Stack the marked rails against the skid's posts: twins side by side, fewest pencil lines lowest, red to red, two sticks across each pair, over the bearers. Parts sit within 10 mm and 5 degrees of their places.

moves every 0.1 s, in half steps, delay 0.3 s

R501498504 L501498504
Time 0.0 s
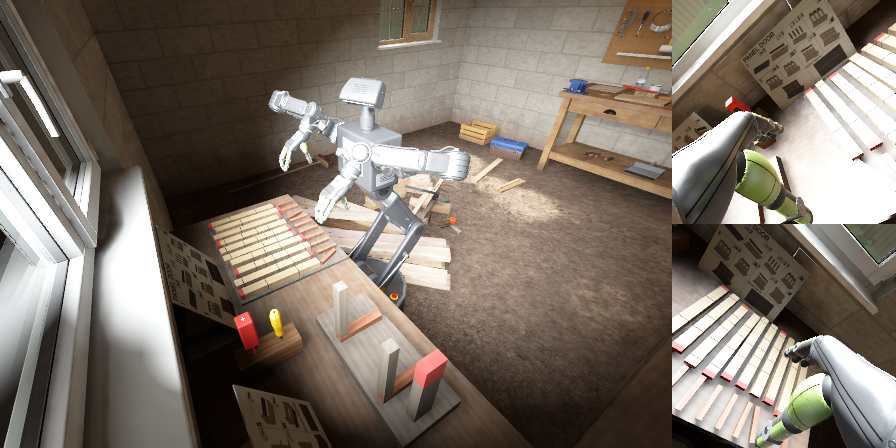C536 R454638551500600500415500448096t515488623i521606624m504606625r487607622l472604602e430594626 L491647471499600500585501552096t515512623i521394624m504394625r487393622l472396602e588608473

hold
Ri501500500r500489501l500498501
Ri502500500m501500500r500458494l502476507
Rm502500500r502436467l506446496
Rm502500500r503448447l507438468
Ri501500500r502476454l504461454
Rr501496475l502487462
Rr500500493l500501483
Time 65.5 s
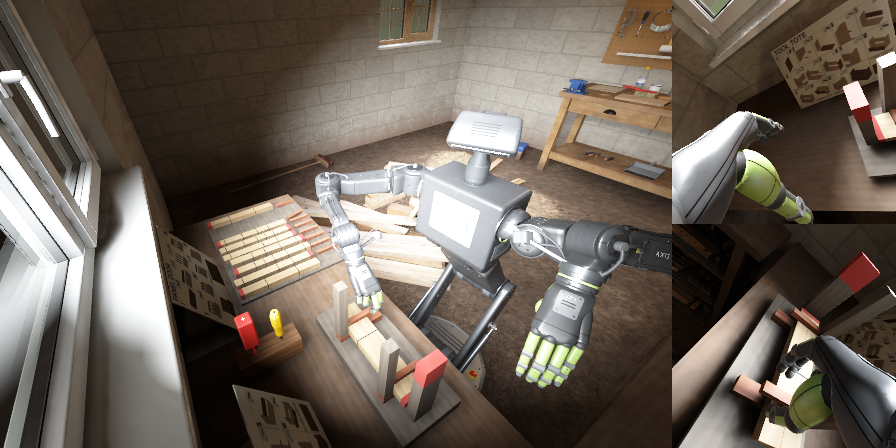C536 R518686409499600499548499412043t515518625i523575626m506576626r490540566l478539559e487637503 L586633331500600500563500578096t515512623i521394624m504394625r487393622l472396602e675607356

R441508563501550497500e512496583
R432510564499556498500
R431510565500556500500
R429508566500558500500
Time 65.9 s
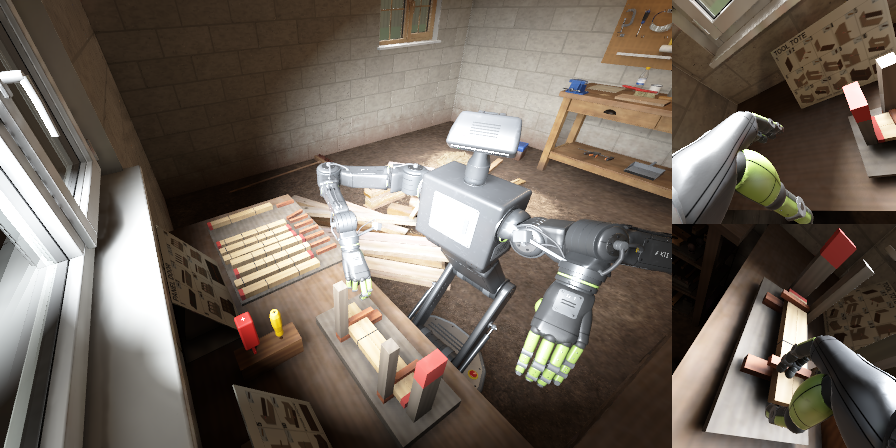C536 R511686420499600499526499403043t515518625i523575626m506576626r490540566l478539559e488635515 L586633332500600500563500578096t515512623i521394624m504394625r487393622l472396602e675607356

R431510565502558499500
R431510565502556499500
R430510563500556500500
R430510563501558502500
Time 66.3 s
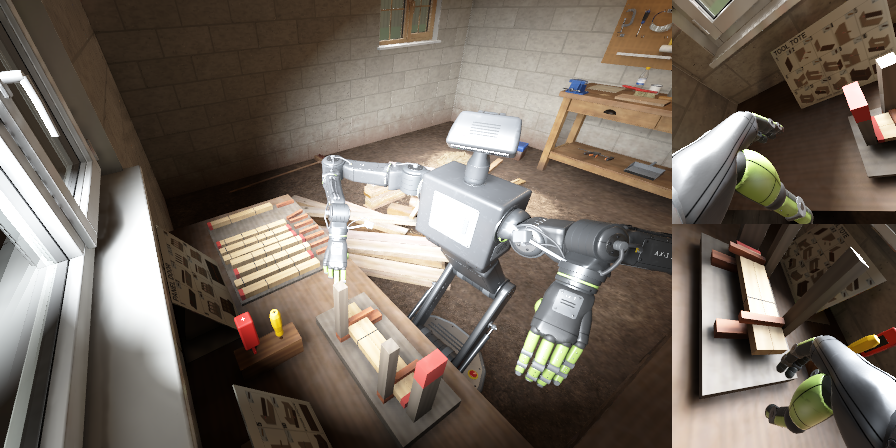C536 R495689434500600498483498401043t515518625i523575626m506576626r490540566l478539559e492636533 L586633332500600500563500578096t515512623i521394624m504394625r487393622l472396602e675607356

R430510563501558502500
R430510563500556500500
R431510565500556500500e513494523
R429510566502558499500
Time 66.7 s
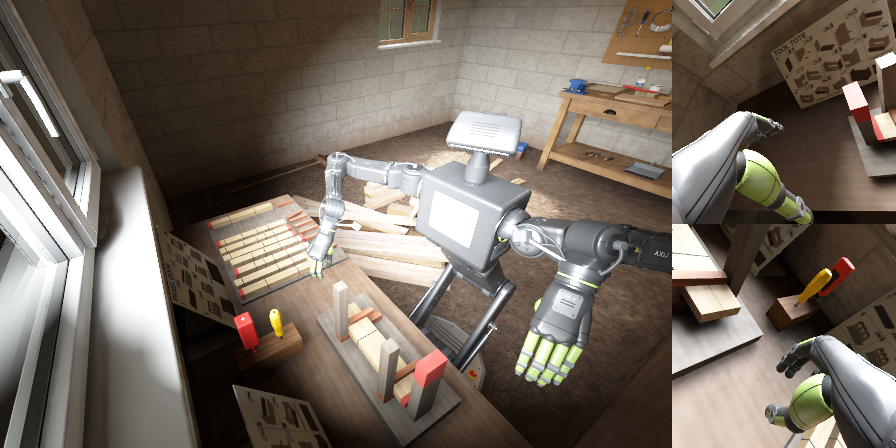C536 R479692447500600499443499418043t515518625i523575626m506576626r490540566l478539559e497637544 L586633332500600500563500578096t515512623i521394624m504394625r487393622l472396602e675607356

R430508563500558500500
R432510562500558500500
R430510563501556502500
R430510563503556501500
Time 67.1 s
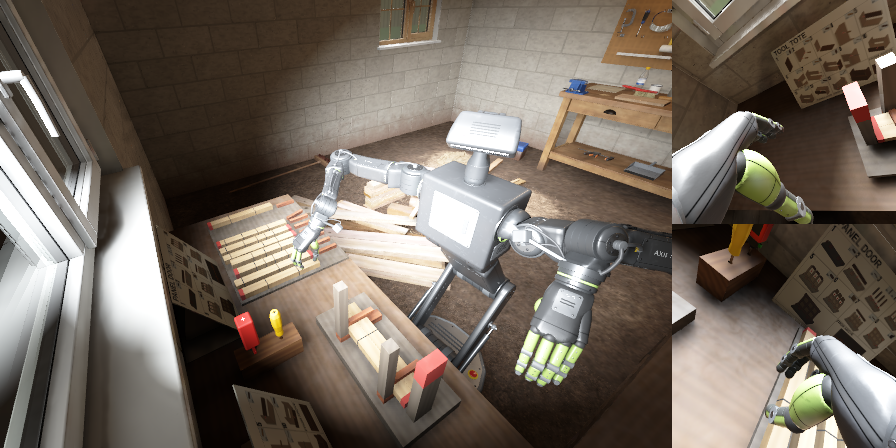C536 R462694463500600499411500454043t515518625i523575626m506576626r490540566l478539559e501637550 L586633332500600500563500578096t515512623i521394624m504394625r487393622l472396602e675607356

R430508563502558499500
R432508562500558500500
R430510563500556500500
R430510563501556502500e485498478
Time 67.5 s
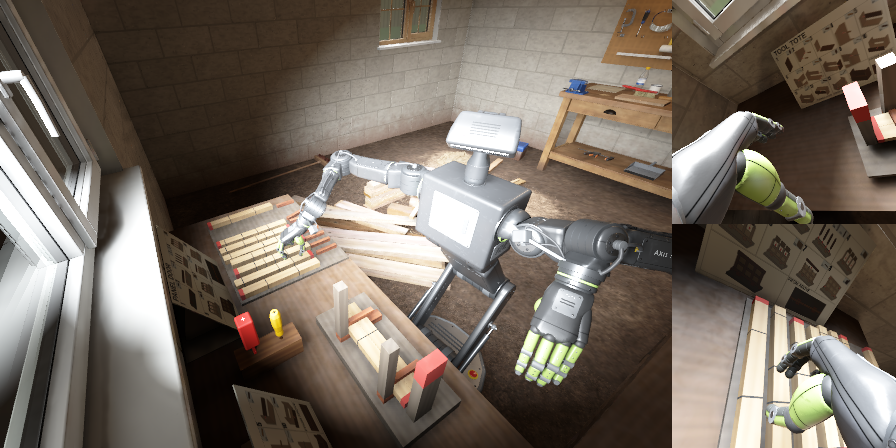C536 R448697475500600499401500490043t515518625i523575626m506576626r490540566l478539559e501638550 L586633332500600500563500578096t515512623i521394624m504394625r487393622l472396602e675607356

R430508563503556501500
R432506562503556501500
R432510562500556500500
R432508562500556500500
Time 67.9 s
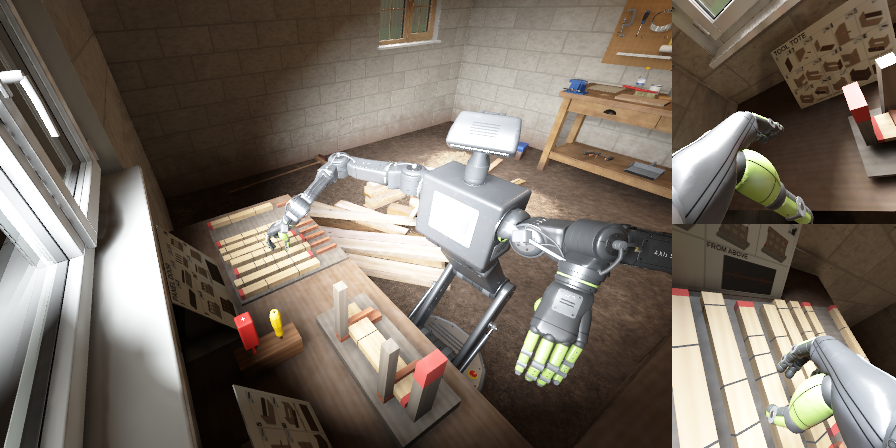C536 R432699488500600499406501533043t515518625i523575626m506576626r490540566l478539559e499639546 L586633332500600500563500578096t515512623i521394624m504394625r487393622l472396602e675607356

R437506558501552502500
R445506551501546502500
R457504538501536502500
R473500525503524501500
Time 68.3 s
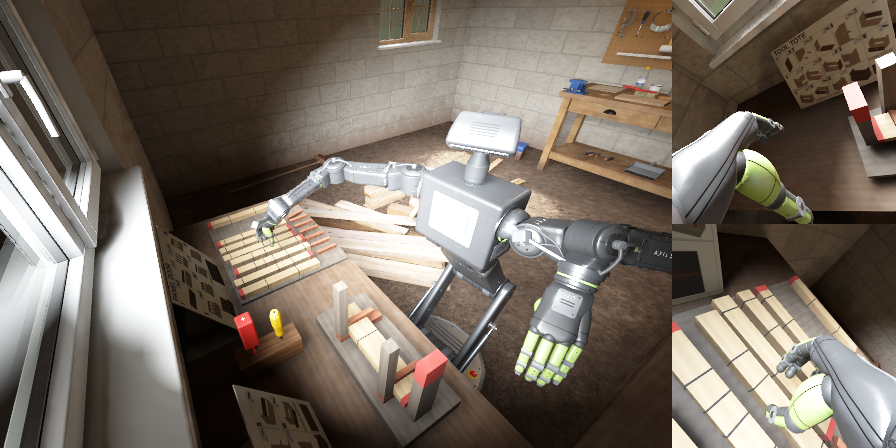C536 R417701502501600498427502569043t515518625i523575626m506576626r490540566l478539559e494640537 L586633332500600500563500578096t515512623i521394624m504394625r487393622l472396602e675607356

R487498516503512501500
hold
R501498502
hold
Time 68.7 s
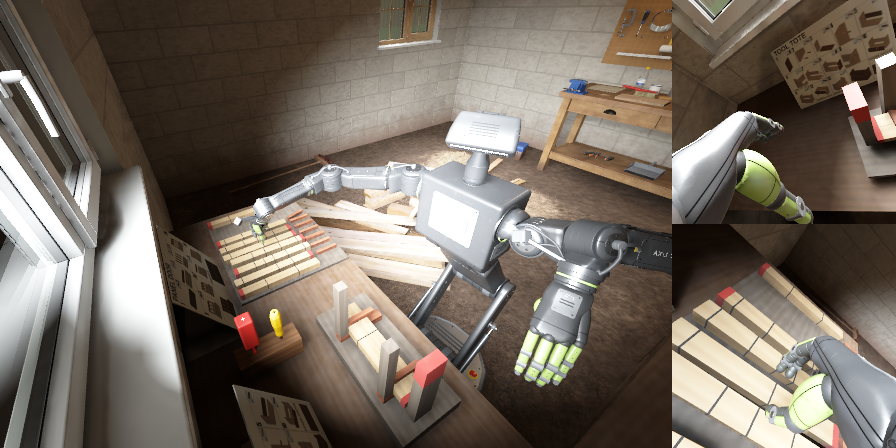C536 R409703509500600499446501584043t515518625i523575626m506576626r490540566l478539559e490642525 L586633332500600500563500578096t515512623i521394624m504394625r487393622l472396602e675607356

hold
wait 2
R503498497
hold
hold
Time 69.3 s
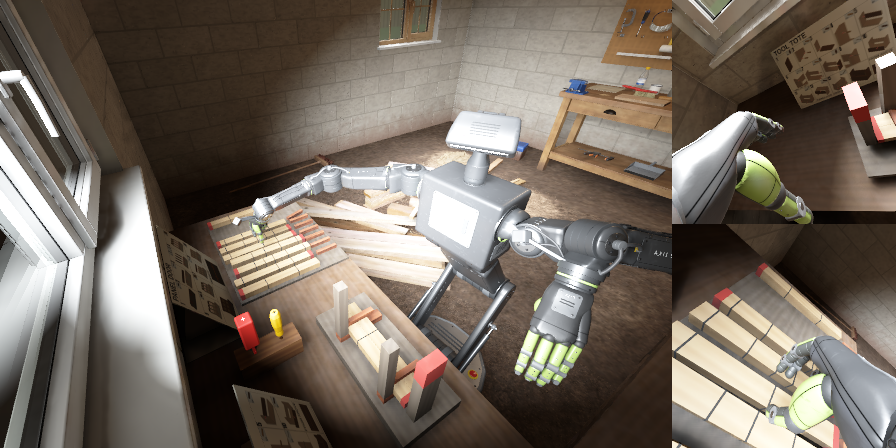C536 R408703509500600499446501584043t515518625i523575626m506576626r490540566l478539559e490643524 L586633332500600500563500578096t515512623i521394624m504394625r487393622l472396602e675607356

hold
B500497500
B499490500
B498480500
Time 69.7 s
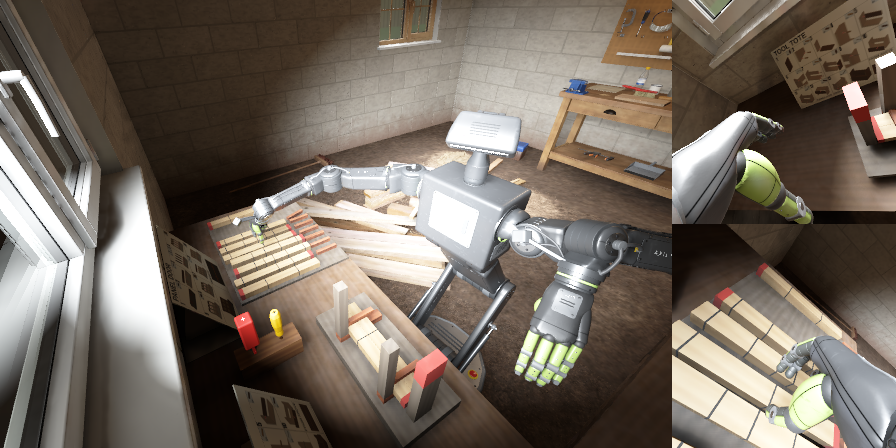C536 R408703509500600499446501584043t515518625i523575626m506576626r490540566l478539559e490643524 L586633332500600500563500578096t515512623i521394624m504394625r487393622l472396602e675607356

B498470500
B497460500
B496452499
B495445499
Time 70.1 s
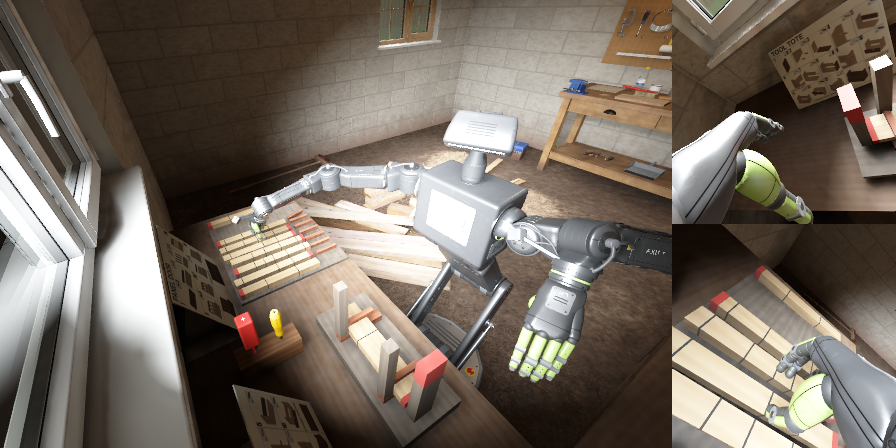C536 R406702513500600500446500584043t515518625i523575626m506576626r490540566l478539559e488643528 L584633336499600501563500578096t515512623i521394624m504394625r487393622l472396602e673607360

B495442500
B495440500
B495439500
B495441500
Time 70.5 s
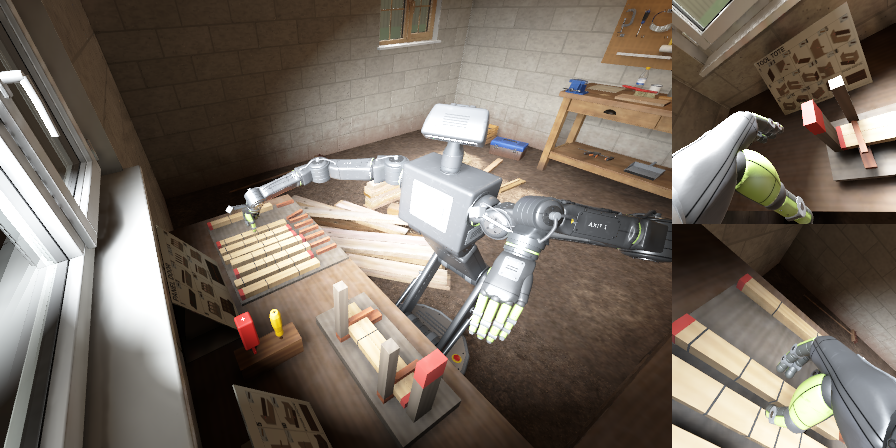C536 R394703533500600499446501584043t515518625i523575626m506576626r490540566l478539559e477643545 L571633355500600500563500578096t515512623i521394624m504394625r487393622l472396602e662607377

B496443500
B496449499
B496456499
B497464500
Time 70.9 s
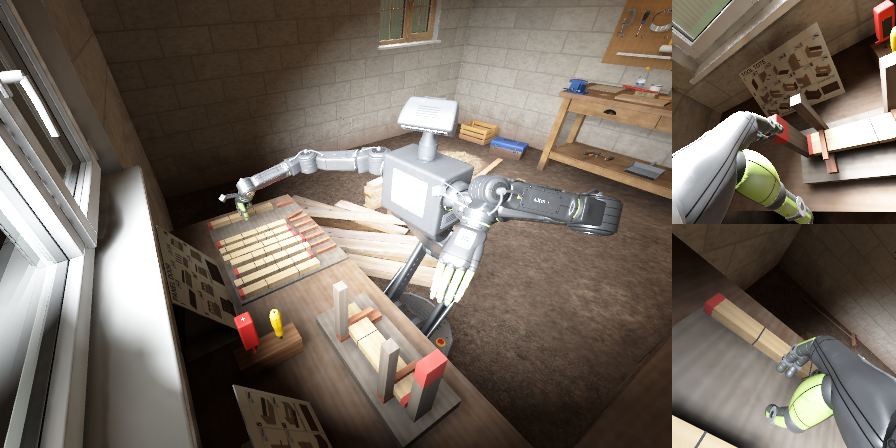C536 R380703555500600499446501584043t515518625i523575626m506576626r490540566l478539559e463643567 L558633378500600500563500578096t515512623i521394624m504394625r487393622l472396602e648607399

B498474500
B499484500
hold
hold
